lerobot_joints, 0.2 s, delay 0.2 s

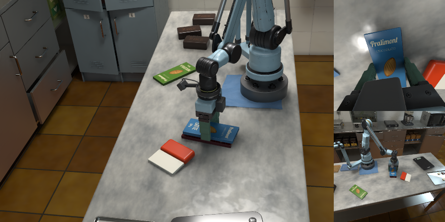R joints -25 15 147 0 90 -108, 272 125 929, 0 -1 -100, 73 68 -1, 69. Camera 739 1073 1757, -27 -77 -58, -91 40 -9
{"j1.pos": -25.0, "j2.pos": 14.6, "j3.pos": 146.6, "j4.pos": -0.3, "j5.pos": 90.3, "j6.pos": -108.2, "grip.pos": 74}

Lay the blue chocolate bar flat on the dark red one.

{"j1.pos": -24.8, "j2.pos": 16.1, "j3.pos": 148.2, "j4.pos": -0.3, "j5.pos": 90.4, "j6.pos": -108.3, "grip.pos": 90}
